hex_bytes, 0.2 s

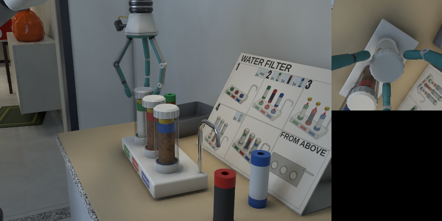R -62 225 919, 0 100 0, 93 0 38, 64, tips 0 -38 199, 33 19 199, -33 19 199. Base. Camera 409, 0 29 96, 100 1 0

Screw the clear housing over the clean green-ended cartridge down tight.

8008008008037F4290A23800800800800800800800800800800800800
